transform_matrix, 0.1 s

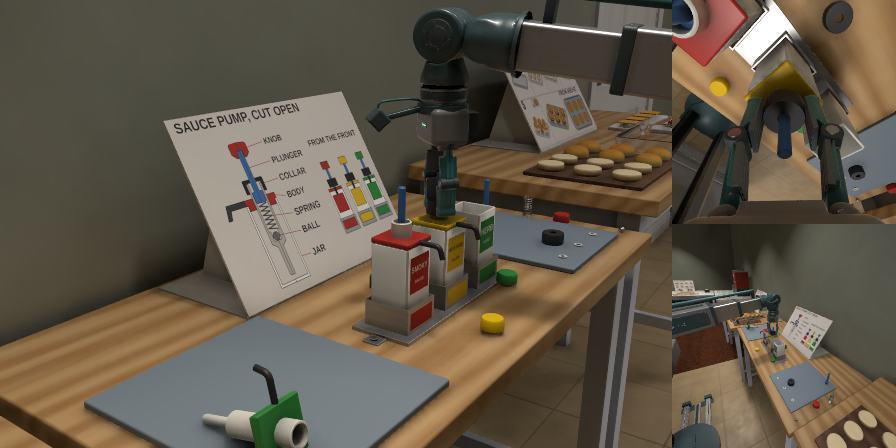R 696 113 154, 0 0 -100, 77 -64 0, 37. Base. Camera 225 993 425, 57 -77 -29, -80 -59 -1
matrix: 0.643 0.766 -0.001 0.696 0.766 -0.643 0.001 0.113 0.000 -0.001 -1.000 0.154; gripper: 0.037
base: 0.000 0.000 0.000

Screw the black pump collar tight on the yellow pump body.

matrix: 0.645 0.765 -0.001 0.696 0.765 -0.645 0.001 0.113 0.000 -0.001 -1.000 0.153; gripper: 0.031
